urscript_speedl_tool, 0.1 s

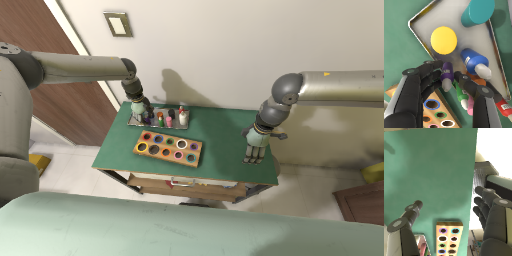R 236 551 268, 0 100 -2, -9 -2 -100, 105, tips 0 -62 145, 23 60 147, 0 60 147, -23 60 147. L -251 633 489, 1 100 0, 65 -1 76, 23, tips 0 20 145, 23 -18 146, 0 -21 147, -23 -17 146. Base. Head 5 56. Camera 1493, 0 83 56, 100 0 0

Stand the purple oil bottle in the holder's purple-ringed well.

speedl(in_tool([0.000, 0.000, 0.000, 0.00, 0.00, 0.00]), a=5) # right
rq_move(42) # right
set_thumb([0.000, 0.000, 0.000]) # right
set_index([0.000, 0.000, 0.000]) # right
set_middle([0.000, 0.000, 0.000]) # right
set_ring([0.000, 0.000, 0.000]) # right
speedl(in_tool([0.002, 0.001, -0.075, 0.00, 0.00, 0.00]), a=5) # left
rq_move(215) # left
set_thumb([0.000, 0.000, 0.000]) # left
set_index([0.000, 0.000, 0.000]) # left
set_middle([0.000, -0.010, -0.005]) # left
set_ring([0.000, 0.000, 0.000]) # left
set_base([0.000, 0.000, 0.00])
set_head([0.00, 0.00])
